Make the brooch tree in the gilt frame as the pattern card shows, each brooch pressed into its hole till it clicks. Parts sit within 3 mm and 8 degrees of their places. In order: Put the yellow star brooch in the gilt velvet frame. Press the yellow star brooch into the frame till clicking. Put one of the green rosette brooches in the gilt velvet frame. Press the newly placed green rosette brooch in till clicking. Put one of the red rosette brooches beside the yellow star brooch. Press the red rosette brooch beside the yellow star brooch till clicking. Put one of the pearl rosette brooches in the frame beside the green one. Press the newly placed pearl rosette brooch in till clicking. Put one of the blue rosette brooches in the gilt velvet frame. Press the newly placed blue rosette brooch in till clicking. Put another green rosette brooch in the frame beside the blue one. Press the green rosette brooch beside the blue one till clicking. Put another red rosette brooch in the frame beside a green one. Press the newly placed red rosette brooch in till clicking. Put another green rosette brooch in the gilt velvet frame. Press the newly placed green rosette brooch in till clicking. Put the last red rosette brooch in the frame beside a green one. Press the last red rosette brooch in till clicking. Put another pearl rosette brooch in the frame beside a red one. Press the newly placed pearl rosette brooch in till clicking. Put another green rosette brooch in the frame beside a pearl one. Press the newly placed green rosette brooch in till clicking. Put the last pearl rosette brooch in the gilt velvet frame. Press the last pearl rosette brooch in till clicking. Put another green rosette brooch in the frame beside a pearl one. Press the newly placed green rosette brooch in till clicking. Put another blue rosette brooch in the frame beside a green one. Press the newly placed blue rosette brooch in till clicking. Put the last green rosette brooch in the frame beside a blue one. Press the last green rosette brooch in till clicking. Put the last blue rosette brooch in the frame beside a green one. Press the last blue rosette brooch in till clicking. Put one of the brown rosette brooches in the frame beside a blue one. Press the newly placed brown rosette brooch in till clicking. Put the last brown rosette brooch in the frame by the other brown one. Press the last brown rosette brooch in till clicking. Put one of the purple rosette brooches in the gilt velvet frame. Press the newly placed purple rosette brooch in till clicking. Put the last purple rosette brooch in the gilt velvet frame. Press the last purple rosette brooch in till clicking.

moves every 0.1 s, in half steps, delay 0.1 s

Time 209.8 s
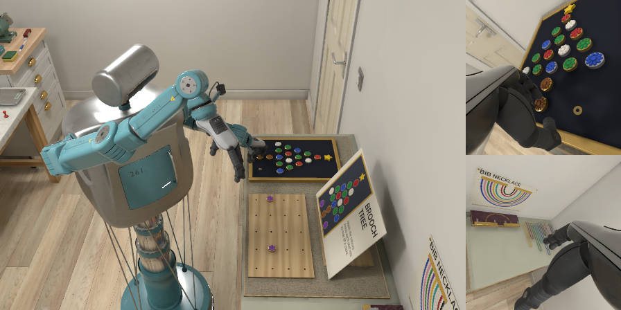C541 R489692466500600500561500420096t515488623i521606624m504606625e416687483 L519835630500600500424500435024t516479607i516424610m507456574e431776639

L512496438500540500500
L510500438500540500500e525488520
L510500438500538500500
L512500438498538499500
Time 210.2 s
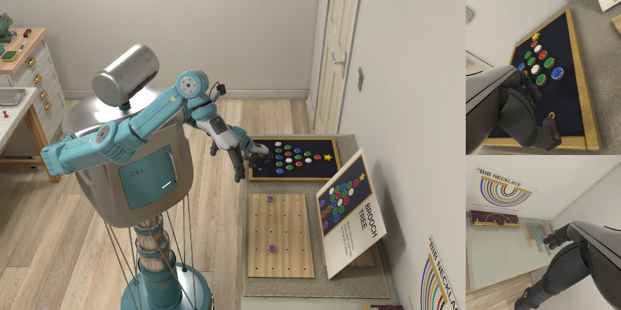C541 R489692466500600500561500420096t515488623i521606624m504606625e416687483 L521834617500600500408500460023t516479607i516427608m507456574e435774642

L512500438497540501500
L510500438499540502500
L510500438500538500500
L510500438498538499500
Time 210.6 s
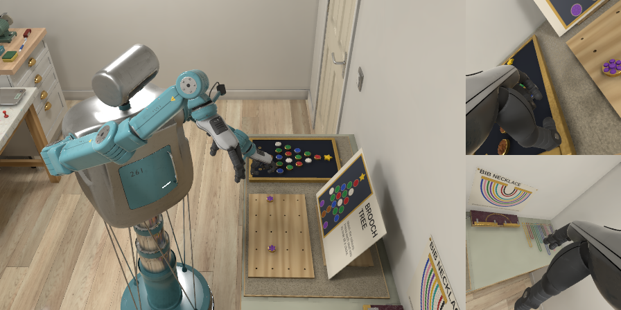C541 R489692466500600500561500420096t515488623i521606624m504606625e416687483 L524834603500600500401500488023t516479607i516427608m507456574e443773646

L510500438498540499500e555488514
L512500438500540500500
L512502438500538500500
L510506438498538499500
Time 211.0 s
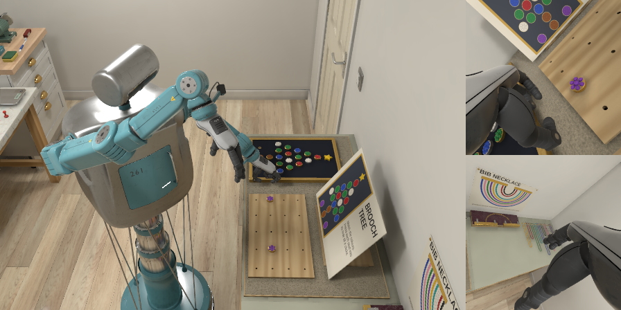C541 R489692466500600500561500420096t515488623i521606624m504606625e416687483 L526834590500600500402500518023t516479607i516427608m507456574e454771648

L509510441498538499500
L509516452499538502500
L507518464499536502500
L504518478498534499500
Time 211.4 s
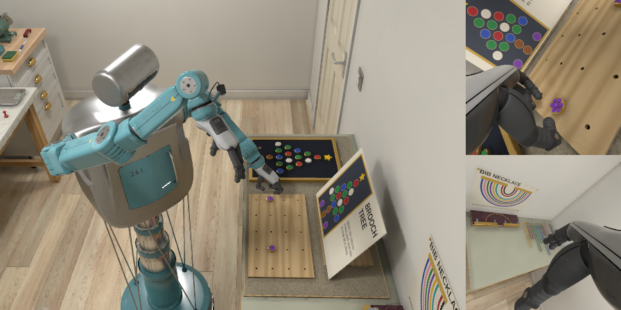C541 R489692466500600500561500420096t515488623i521606624m504606625e416687483 L528836577500600500411500545023t516479607i516427608m507456574e467770648

L501514492498526499500
hold
L500500500
L500500500500500500500
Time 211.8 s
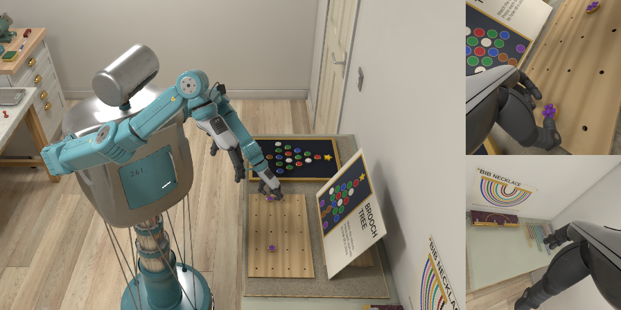C541 R489692466500600500561500420096t515488623i521606624m504606625e416687483 L529839575500600500420500560023t516479607i516427608m507456574e474766648

L500500500
L500510500t501497500i501505500
L501528498
L503532499i501505500
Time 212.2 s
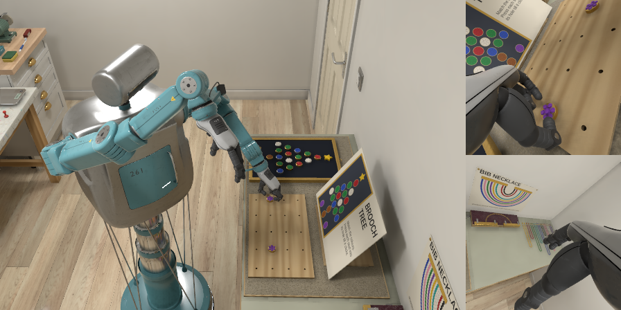C541 R489692466500600500561500420096t515488623i521606624m504606625e416687483 L529841574500600500420500560021t517478607i517429608m507456574e474766648

L502522501t500497500i500505500
L500510500t500497500i500505500
Lt500497500i500505500
Lt500500499i500501499
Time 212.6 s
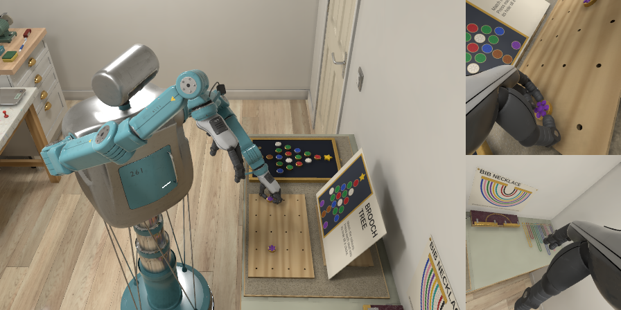C541 R489692466500600500561500420096t515488623i521606624m504606625e416687483 L529844574501600499420501560016t517476607i517434608m507456574e474769647

Lt500498499i500502499m500500498
Lt501496498i501504498m500500497
hold
Lt500495498i501507498m500500497
L499500502t500496499m500500497
L499492502i501507498m500500497
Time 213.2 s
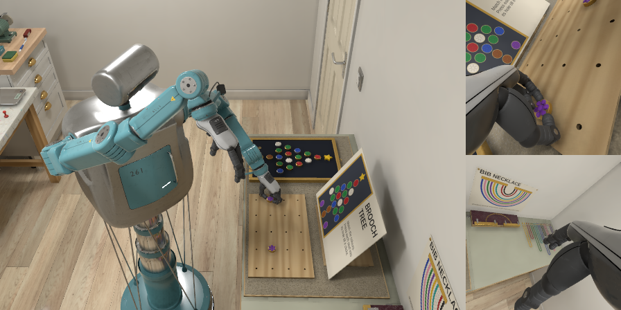C541 R489692466500600500561500420096t515488623i521606624m504606625e416687483 L529844574500600499420501560014t517474606i518434607m507456571e474769646

L500482500
L500472500m500500497
L500468500
L498468499
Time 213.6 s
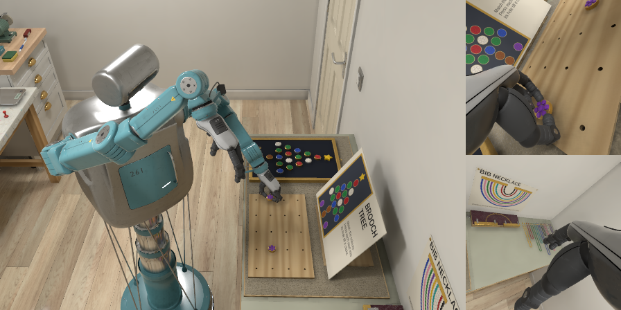C541 R489692466500600500561500420096t515488623i521606624m504606625e416687483 L529841574500600500420501560014t517474607i517434608m507456568e474767648

L499472508502494501500m500500497
L498480527502480501500e475496510
L497488548500468500500
L494492566500462500500m500499498
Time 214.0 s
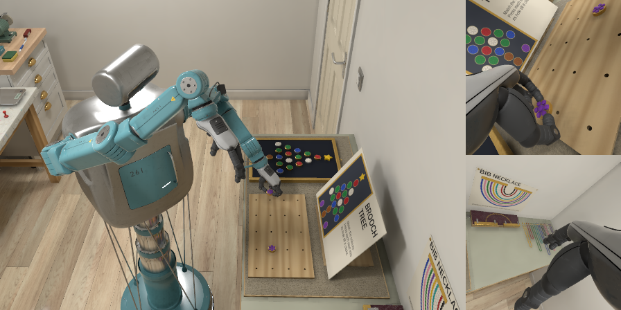C541 R489693466500600500561500420096t515488623i521606624m504606625e416687483 L529835577500600500416500555014t517474607i517434608m507456564e472765650

L495496577500460500500
L494498579500460500500
L494502579500462500500
L496502580501462498500e429512490
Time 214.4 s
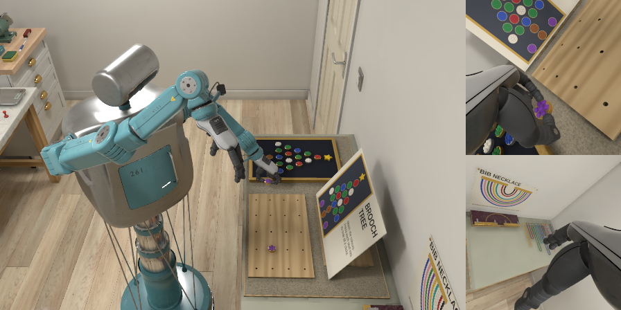C541 R489692466500600500561500420096t515488623i521606624m504606625e416687483 L528834592500600500404500528015t517474607i517434608m507455563e457765652

L495500581503460499500e428520482
L494500579502460501500e430528471
L494500579500462500500e438524471
L494502579500462500500
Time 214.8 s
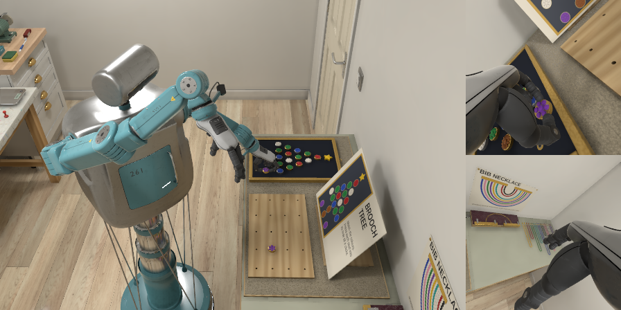C541 R489692466500600500561500420096t515488623i521606624m504606625e416687483 L527834610500600500400500500015t517474607i517434608m507455562e442769649

L494500579500460500500
L494500579502460501500
L494500579502460501500
L494500579503460499500
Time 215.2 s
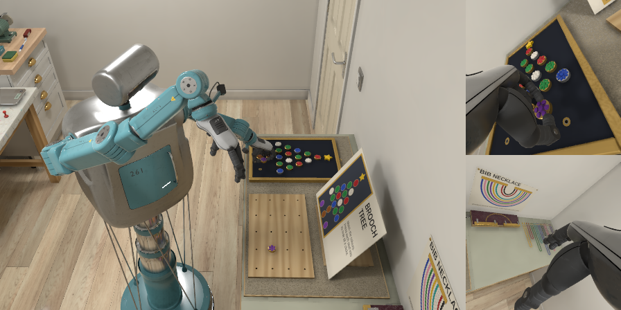C541 R489692466500600500561500420096t515488623i521606624m504606625e416687483 L525834627500600499404499471015t517474607i517434608m507455562e434771645

L495500581501462498500
L496500580500462500500
L495502577500460500500e504506495
L494504573502462501500
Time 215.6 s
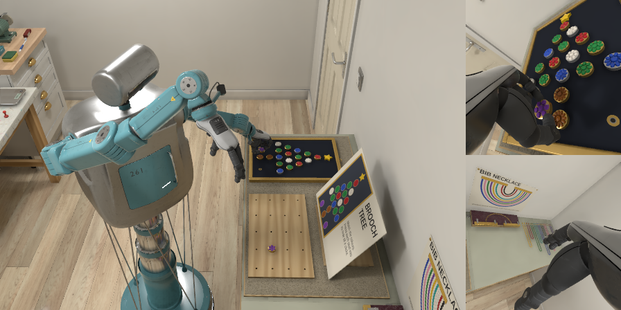C541 R489692466500600500561500420096t515488623i521606624m504606625e416687483 L524834644500600499417500444015t517474607i517434608m507455562e432773642

L497504561502464501500e511508498
L497506542500466500500e515510499
L499504525502476501500
L500502511502488501500
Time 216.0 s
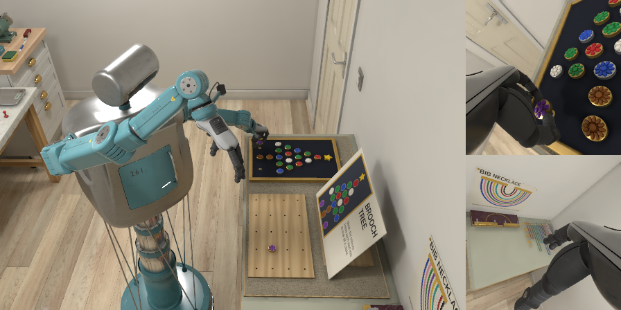C541 R489693466500600500561500420096t515488623i521606624m504606625e416687482 L523835657500600499436499424015t517474607i517434608m507455562e434774642

L499500502
hold
hold
L503512499
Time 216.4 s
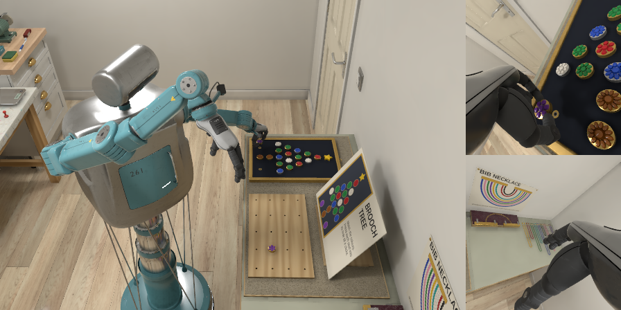C541 R489692466500600500561500420096t515488623i521606624m504606625e416687483 L523835659500600500440500420015t517474607i517434608m507455562e435775641

L503524499
L503526499
L500522500
L500518500
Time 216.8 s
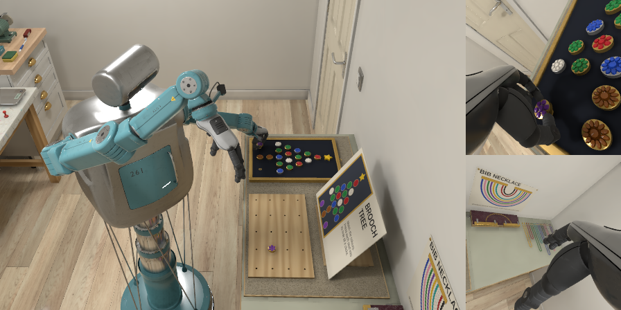C541 R489693466500600500561500420096t515488623i521606624m504606625e416687483 L523840659500600500440500420015t517474607i517434608m507455562e436777640

L500514500
hold
hold
hold
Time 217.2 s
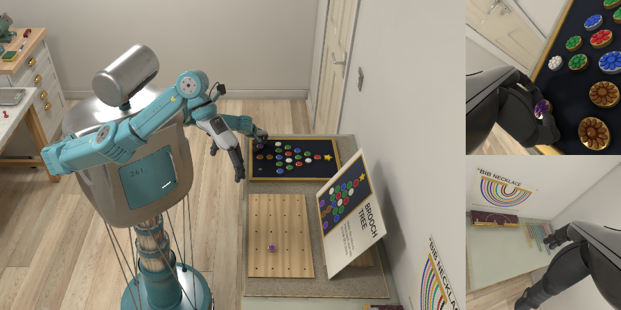C541 R489692466500600500561500420096t515488623i521606624m504606625e416687483 L523842659500600500440500420015t517474607i517434608m507455562e436778639

Li501505498
Lt500499499i500502499
Lt500501500i500499500
Lt500502500i500499500
Lt500503500i500498500
Lt500503500i500498500
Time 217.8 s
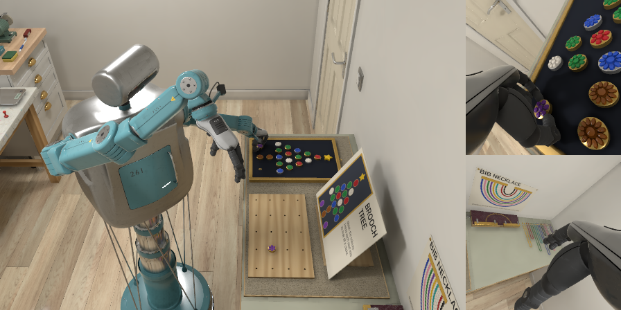C541 R489692466500600500561500420096t515488623i521606624m504606625e416687483 L523842659500600500440500420017t517475607i517432608m507455562e436778639

Lt499505500i499494500m500501502
Lt499503500m500501506
Lm500502507
Lm500501507
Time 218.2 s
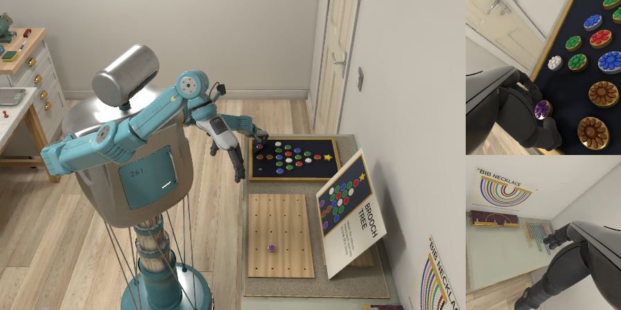C541 R489692466500600500561500420096t515488623i521606624m504606625e416687483 L523842659500600500440500420023t517480607i517427608m507456566e436778639

Lm500500506
L500494500
L498486499m500499503
L487482489
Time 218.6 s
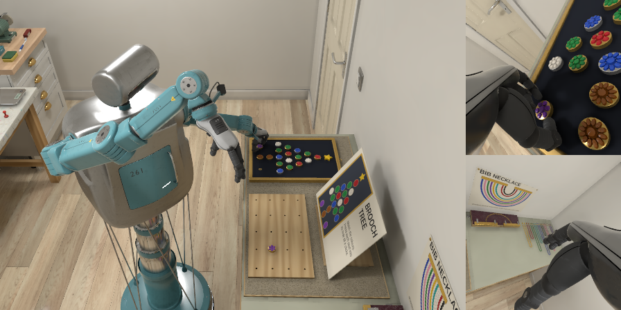C541 R489692466500600500561500420096t515488623i521606624m504606625e416687483 L523841659500600500440500420024t516480607i516426608m507457573e436778639

L477482481501500498500
L477490481
L484502485
L492516493
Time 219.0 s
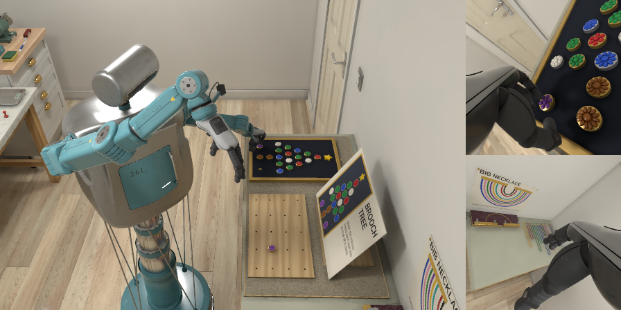C541 R489692466500600500561500420096t515488623i521606624m504606625e416687483 L519838655501600500440501420024t516480607i516426608m507456574e432777638

L499524497
L499526497
L499528497i500499502
L497526497
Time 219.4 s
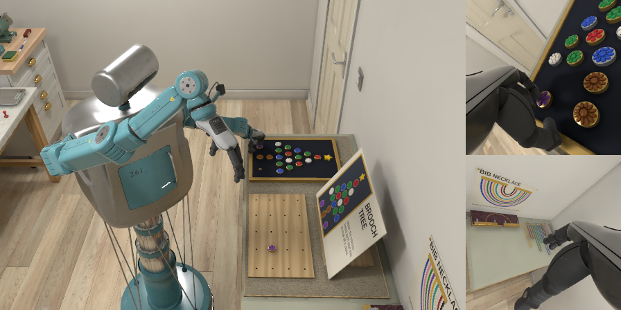C541 R489692465500600500561500420096t515488623i521606624m504606625e416687483 L519840655502600501440502420023t516480607i517428605m507456574e431778637

Li499498505
hold
Li499497506
L498518495i499497507e506496507
L498502495e503490510
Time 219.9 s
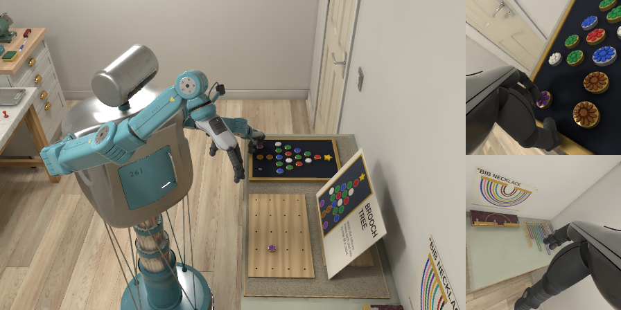C541 R489693465500600500561500420096t515488623i521606624m504606625e416687483 L519841655503600502440503420023t516480607i517428604m507456574e431779636

L497484490496502505500i498496507
L499474470496510505500
L503470446499520502500
L503478418499528502500i501502497
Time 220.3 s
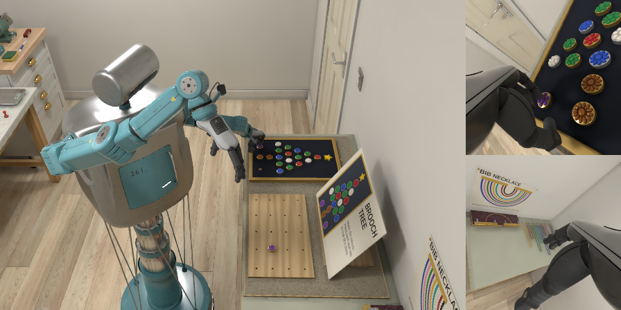C541 R490693466500600500561500420096t515488623i521606624m504606625e416687482 L519837652501600500437501422025t516480607i516424612m507456574e430776638

L504488397499532502500i501503496
L507496390500534500500e507510494
L508500388500534500500
L505500389500534500500
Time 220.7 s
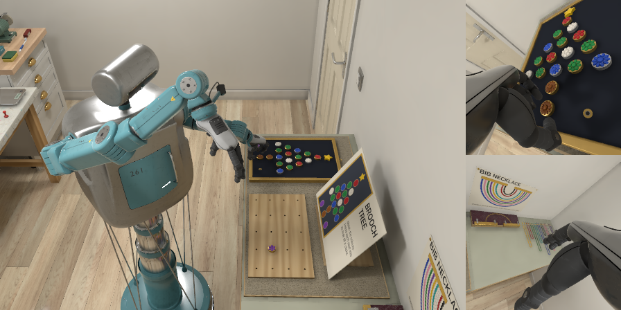C541 R489692466500600500561500420096t515488623i521606624m504606625e416687482 L520834632500600501421501438024t516480607i516427608m507456574e430777637

L505500389498536499500e530508505
L506500387497536501500e553496524
L505500389499534502500e558504515
L506500391500534500500e554520492
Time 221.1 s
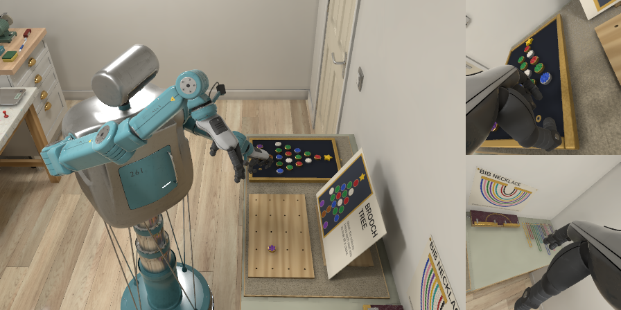C541 R489692466500600500561500420096t515488623i521606624m504606625e416687483 L521834607500600500408501461024t516480607i517427608m507456574e437779638

L505500389498534499500e550530480
L506500387497534501500
L505500389499534502500
L505500389500534500500
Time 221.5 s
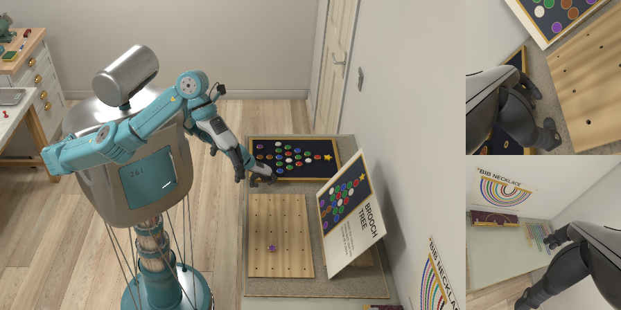C541 R489692466500600500561500420096t515488623i521606624m504606625e416687483 L522834583501600500401501485024t516480607i517427608m507456574e448785634

L505500389500534500500
L505500389497536501500
L507500390497536501500e563520451
L507500390497534501500e562518444
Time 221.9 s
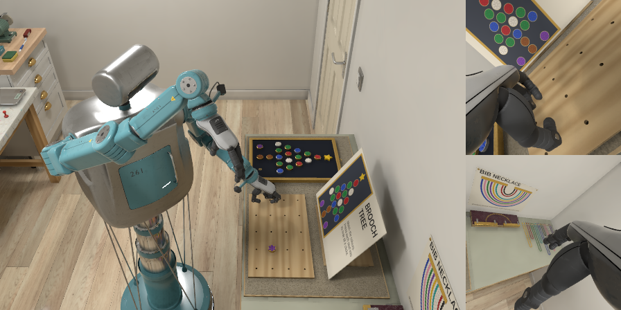C541 R489692466500600500561500420096t515488623i521606624m504606625e416687483 L523834559500600501401500511024t516480607i517427608m507456574e460792624

L505500389500534500500e555516437
L503500388500534500500e551514432
L505500389498534499500
L506506391497534501500
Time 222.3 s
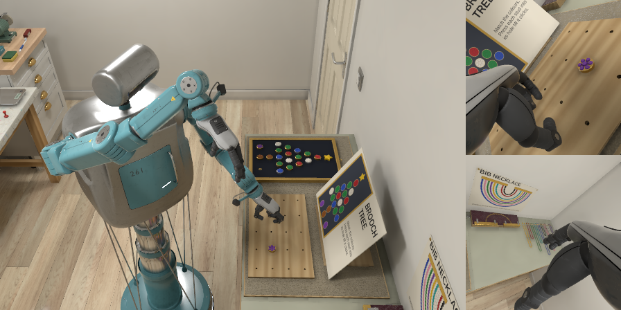C541 R489692466500600500561500420096t515488623i521606624m504606625e416687482 L525834535500600501407500536024t516480607i517427608m507456574e473796610

L506512398497532501500
L504522420498526499500
L500526449498520499500
L500518477
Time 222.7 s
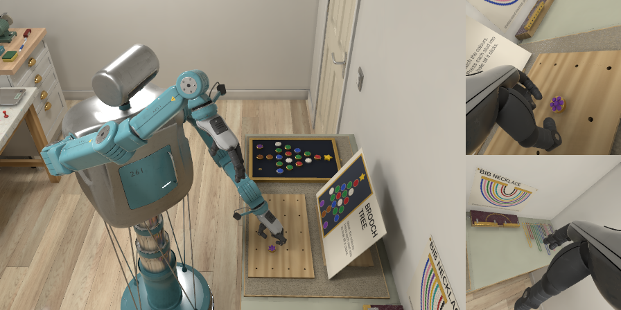C541 R489693465500600500561500420096t515488623i521606624m504606625e416687483 L526837514501600501418500557024t516480607i517427608m507456574e481796596

L500508494
L500502500499500502500
L499500502
hold
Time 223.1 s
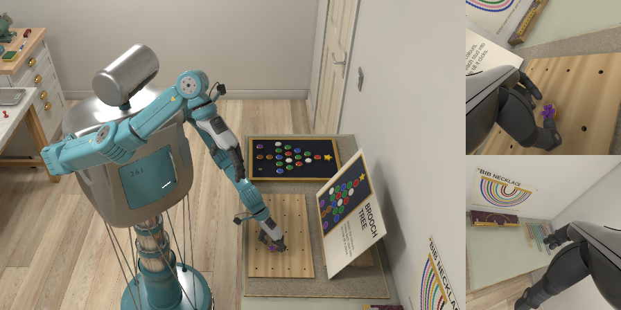C541 R489692466500600500561500420096t515488623i521606624m504606625e416687483 L526839511500600500420500560024t516480607i517427608m507456574e482796594

L499504502t500499500i500503500
L502518501t501497500i501505500
L502532501i501505500
L502526501t501495500i501505500
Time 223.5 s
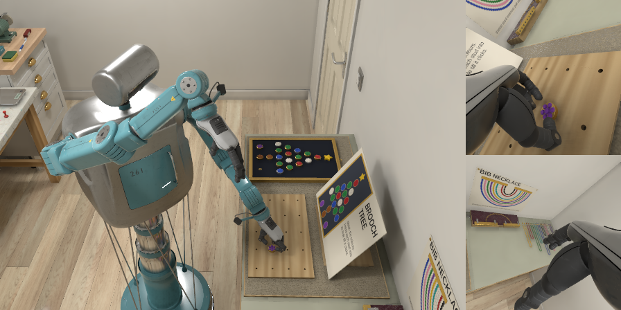C541 R489692466500600500561500420096t515488623i521606624m504606625e416687483 L526841511500600500420500560021t517479607i517429608m507456574e482796594

L500514500i500505500
L500506500i500505500
Lt499502499i500501499
Lt500499499i501503499m500500499
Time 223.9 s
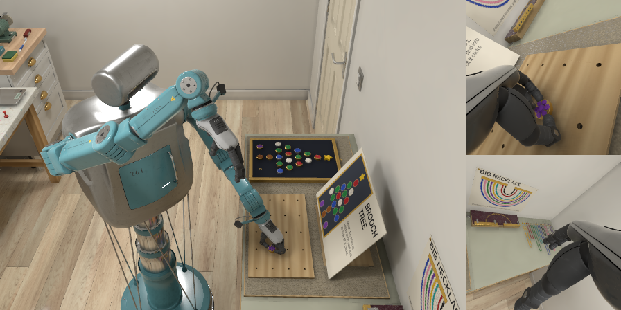C541 R489692466500600500561500420096t515488623i521606624m504606625e416687483 L527844511500600500420500560016t517475607i517434608m507456574e481797594

Lt500497498i501504498m500500497
Lt500495499i501505499
Lt500495499i500506499m500500497
Lm500500497
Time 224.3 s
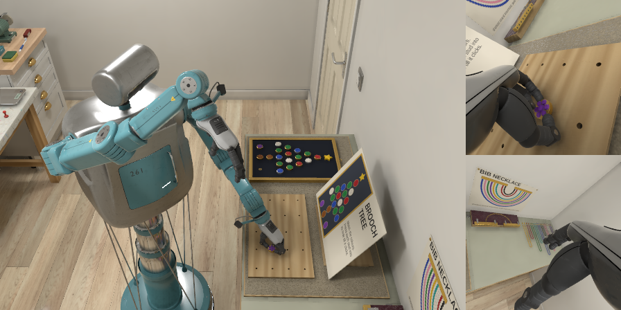C541 R489692466500600500561500420096t515488623i521606624m504606625e416687483 L527844511500600500420500560015t517475606i518434607m507456572e481797594

L498496499m500500497
L499488502m500500497
L500478500
L500470500i501507497m500500497
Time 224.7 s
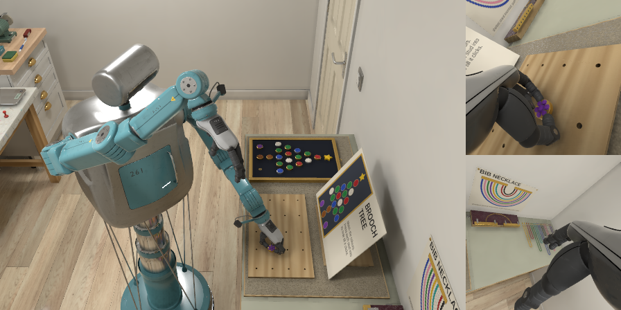C541 R489693466500600500561500420096t515488623i521606624m504606625e416687483 L526843511500600500420500560014t517474607i517434608m507456568e481797594

L500466500
L500468504500498500500
L499474525500486500500t500496498m500500497
L497484552500472500500
